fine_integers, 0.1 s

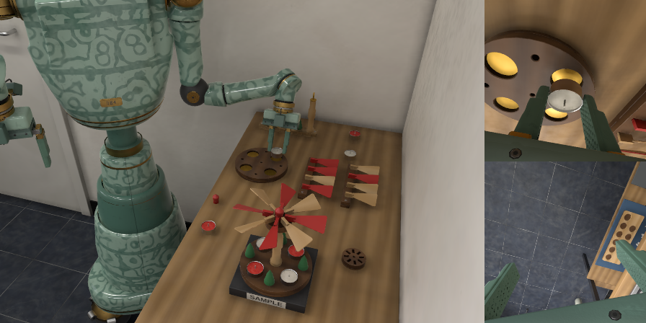R 469 -179 1100, 0 0 -100, 0 100 0, 110. L 188 485 853, 33 -20 -92, 50 87 -1, 37. Base. Camera 1282 119 1631, -79 18 -59, 22 97 0
46902,-17938,109978,1,-31403,2,11000,18774,48538,85253,7121,26657,-1536,3675,0,0,0

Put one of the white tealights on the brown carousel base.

46890,-17933,109982,2,-31407,1,11000,18429,48628,84891,7117,26658,-1536,3386,3,0,1
